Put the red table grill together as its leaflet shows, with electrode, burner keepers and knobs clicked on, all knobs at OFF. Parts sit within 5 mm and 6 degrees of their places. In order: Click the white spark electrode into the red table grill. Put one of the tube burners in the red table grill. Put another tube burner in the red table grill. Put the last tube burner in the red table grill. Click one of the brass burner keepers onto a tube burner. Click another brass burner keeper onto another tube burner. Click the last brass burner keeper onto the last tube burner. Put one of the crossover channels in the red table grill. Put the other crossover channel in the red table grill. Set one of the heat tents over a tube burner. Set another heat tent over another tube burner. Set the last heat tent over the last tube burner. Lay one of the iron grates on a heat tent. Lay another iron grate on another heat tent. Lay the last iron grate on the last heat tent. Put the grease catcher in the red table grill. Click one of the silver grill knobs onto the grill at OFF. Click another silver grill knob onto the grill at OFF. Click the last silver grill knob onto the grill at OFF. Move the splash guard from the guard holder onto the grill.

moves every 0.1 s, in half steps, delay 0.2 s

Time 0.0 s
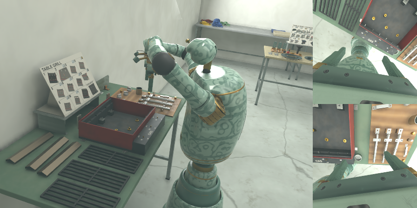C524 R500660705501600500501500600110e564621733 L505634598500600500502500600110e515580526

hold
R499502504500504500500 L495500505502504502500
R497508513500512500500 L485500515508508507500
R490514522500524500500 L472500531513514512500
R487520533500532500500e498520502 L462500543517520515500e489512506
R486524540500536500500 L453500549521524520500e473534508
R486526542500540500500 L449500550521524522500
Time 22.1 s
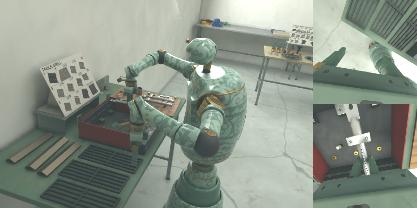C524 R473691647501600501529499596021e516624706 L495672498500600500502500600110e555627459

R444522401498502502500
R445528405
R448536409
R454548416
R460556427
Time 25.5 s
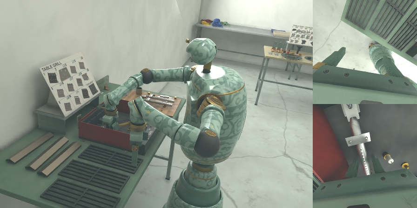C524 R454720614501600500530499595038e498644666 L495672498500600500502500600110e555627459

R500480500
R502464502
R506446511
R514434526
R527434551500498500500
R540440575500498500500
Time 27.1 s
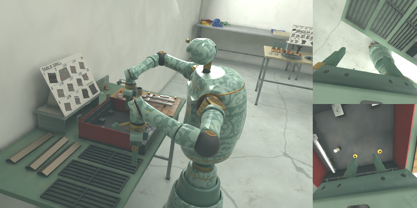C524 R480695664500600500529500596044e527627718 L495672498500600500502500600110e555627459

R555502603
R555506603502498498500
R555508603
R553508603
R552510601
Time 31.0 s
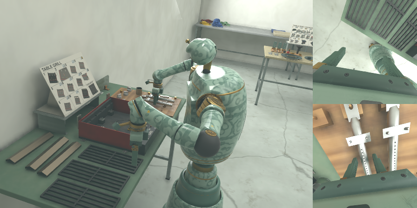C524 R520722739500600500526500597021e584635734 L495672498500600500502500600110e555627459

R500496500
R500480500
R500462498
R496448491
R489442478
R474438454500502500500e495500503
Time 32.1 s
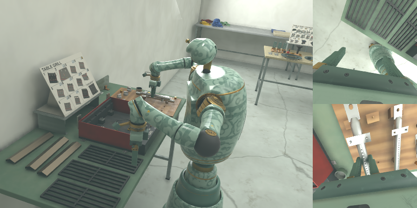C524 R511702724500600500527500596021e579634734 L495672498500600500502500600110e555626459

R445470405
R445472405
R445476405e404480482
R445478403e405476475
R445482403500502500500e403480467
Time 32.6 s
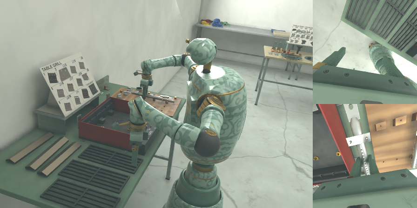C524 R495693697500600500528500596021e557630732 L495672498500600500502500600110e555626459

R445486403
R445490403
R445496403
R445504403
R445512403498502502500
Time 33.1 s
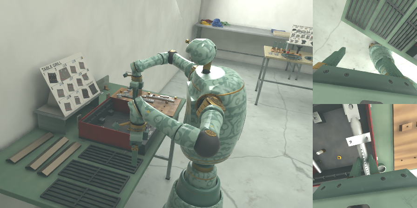C524 R481691674501600500529499596021e531626720 L495672498500600500502500600110e555627459

R446526407
R449538413
R458556429
R468570445
R482564471
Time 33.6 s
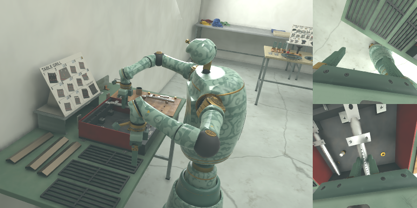C524 R466699649501600500530499596021e512629702 L495672497500600500502500600110e555627459

R492544490
R498522500
R502506502500500500500
hold
hold
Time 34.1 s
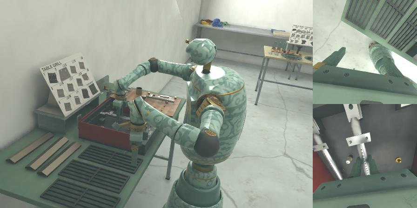C524 R463710645500600500530500596021e508635697 L495672498500600500502500600110e555627459

R500498500
hold
R500506500
R502522502
R502530502
R502528500
R502524500
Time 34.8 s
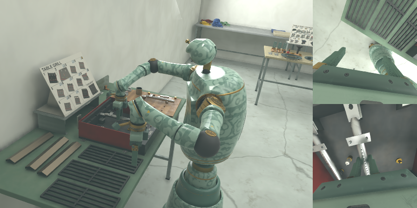C524 R463713645500600500529500596021e508638697 L495672497500600500502500600110e555627459

R502520500498500498500
R500516500
R500514500500500500500
R502512500
hold
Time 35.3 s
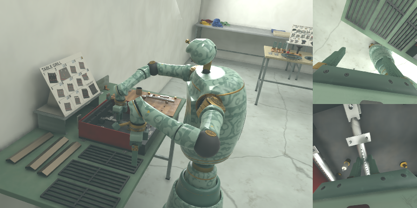C524 R463719645501600499530500596021e508641696 L495672498500600500502500600110e555627459

hold
hold
R500502502500500500517
hold
hold
hold
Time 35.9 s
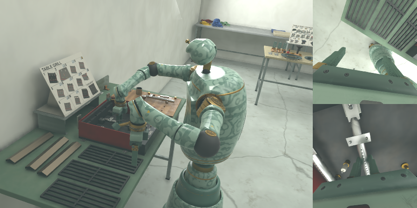C524 R463720645501600500530500596038e508641696 L495672497500600500502500600110e555627459

R502488500
R502472500
R503452505
R507438515
R520432535
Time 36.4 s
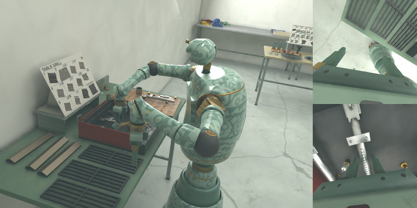C524 R464715645501600500530500596038e509638697 L495672497500600500502500600110e555627459

R533436560
R544446581
R550458592
R551470597500498498506
R554478599
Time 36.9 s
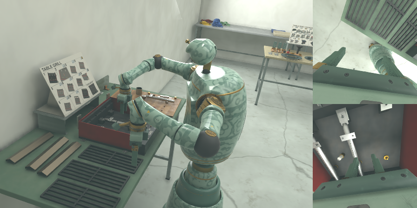C524 R472700661500600500530500596038e521630712 L495672498500600500502500600110e555627459

R554484599
R554488599
R554492601
R554496601502498500500
R554498601
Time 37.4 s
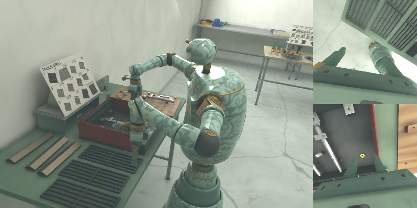C524 R486696686500600499529501596044e544630728 L495672498500600500502500600110e555627459

R554500601
R554504601
R554508601
R554510601
R554510599500498500500
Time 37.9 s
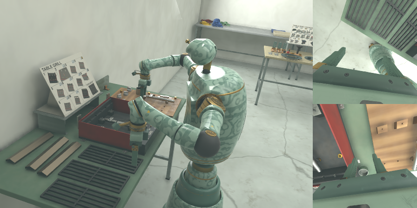C524 R500696712500600499528501596044e569632734 L495672498500600500502500600110e555627459

R553512597
R553516597
R551520597e548510496 Le500498500
R551524597502500500500e540510496
R548532592e530508498
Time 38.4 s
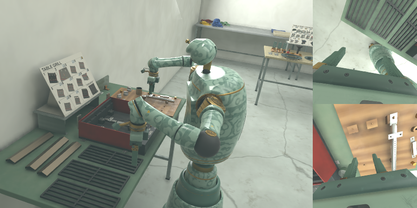C524 R515700738500600499527501596044e585634734 L495672498500600500502500600110e555627459

R546540584e520506498
R536542566e508506500
R521538541502498500500e500504502
R508526519e497502503
Re498502500
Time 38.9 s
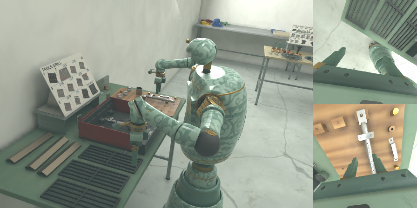C524 R525710757500600499526501597044e589635733 L495672498500600500502500600110e555626459

R500502500
hold
hold
R500514498
R502528498
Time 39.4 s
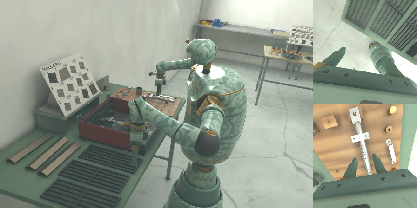C524 R525712758500600499526501597044e589636733 L495672498500600500502500600110e555626459

R502536500
R500538500
R500534500
R500524500
R500512500
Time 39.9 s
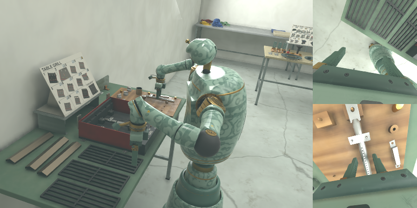C524 R525721757501600499526501597044e586636733 L495672498500600500502500600110e555626459

hold
hold
R502498500500502502460
R500500500500502502460
R500500500500500500460
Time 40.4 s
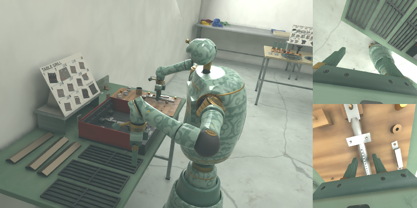C524 R525722757500600499526501596043e585636733 L495672498500600500502500600110e555626459

R500500500500500500490
R500496500500500500490
R500482500500500500490
R500462500
R499446494e519502494
R492434483e518502496
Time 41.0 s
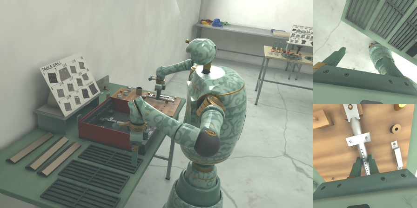C524 R525720758500600500526500596021e587635733 L495672498500600500502500600110e555626459

R477428460e508500500
R462426438
R453434422
R447444415500502498500
R444454410
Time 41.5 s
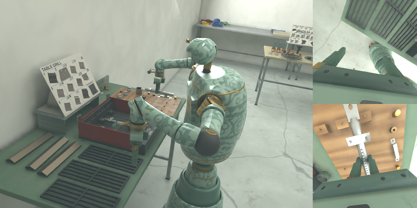C524 R520702748499600500527500596021e588635733 L495672498500600500502500600110e555626459

R443460406
R443466404
R441472404498500500500
R440478402498502500500
R441484404
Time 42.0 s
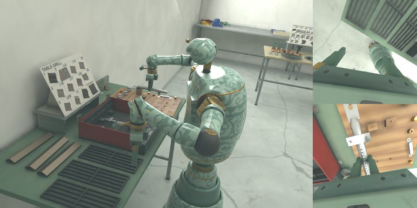C524 R505692725500600501528499596021e573632734 L495672498500600500502500600110e555626459

R440490402
R440496402e408484481
R441504404500502500500e404484471
R441512406e446492485 Le498508500
R446530407e412502461
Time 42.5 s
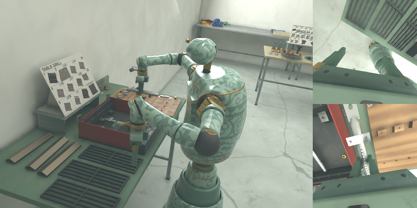C524 R487689697501600501529499596021e550629730 L495672498500600500502500600110e555626459

R447544413
R454562430
R469574449
R484566473498502502500
R494546489
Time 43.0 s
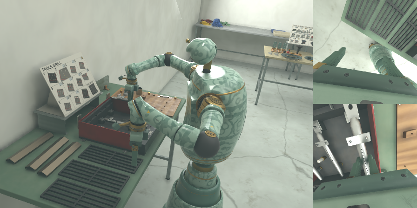C524 R474703677501600501530499596021e529633719 L495672497500600500502500600110e555627459

R500524498
hold
hold
hold
R500498502
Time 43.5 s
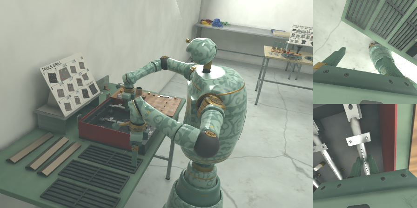C524 R473710675500600500530500595021e528636718 L495672498500600500502500600110e555627459

R500500502
R502512502
R504526499
R504530499
R502526500498500500500
R500522502
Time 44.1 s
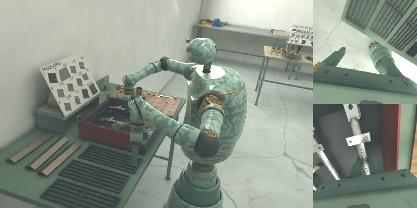C524 R474714675500600500530500595021e528638718 L495672498500600500502500600110e555627459

R500518500
R502514500
R502512500
R500508500
hold
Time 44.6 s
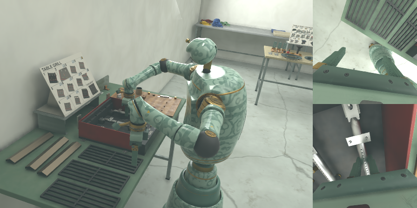C524 R474720676500600499530501595021e527640717 L495672498500600500502500600110e555627459

hold
hold
R502502500500500500517
hold
hold
R500498500
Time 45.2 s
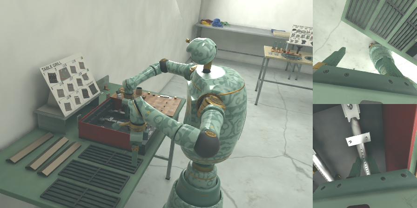C524 R474720676500600500530500595038e527641717 L495672498500600500502500600110e555627459

R500488500
R500472500
R502452502
R506434507
R514420517
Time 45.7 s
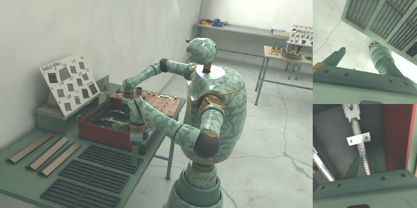C524 R474715676500600500530501595038e528638718 L495672498500600500502500600110e555627459

R523412532
R536414552
R545426568
R552442581500498498503
R556458588
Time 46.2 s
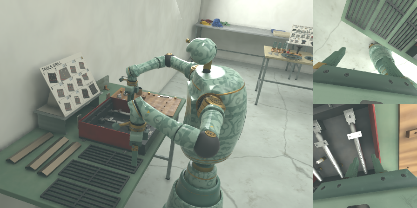C524 R481694686499600499530501595038e540630726 L495672497500600500502500600110e555627459

R555470595
R556480599
R554486601
R550494602502498500500
R549500604
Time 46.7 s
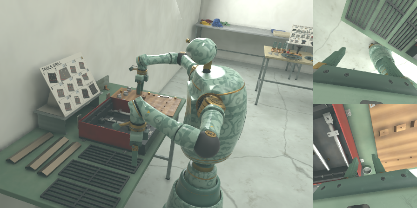C524 R495686710500600499529501596041e563630733 L495672498500600500502500600110e555627459

R547506605
R543510605
R541514606e539512500
R537518605502498500500e528514498 Le500496500
R535524605
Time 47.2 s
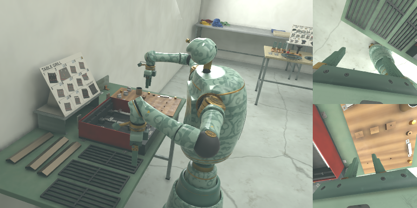C524 R507688737500600499528501596041e578632734 L495672498500600500502500600110e555628459

R530528602
R529536596
R519536578
R510532549
R505522525
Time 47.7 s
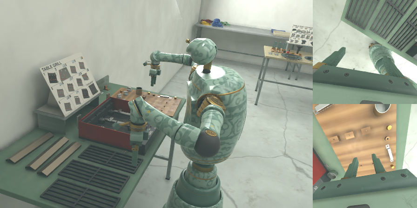C524 R514695760500600499528501596041e580633734 L495672498500600500502500600110e555627459

hold
R500502502
R500500498502498500500
R500500500
hold
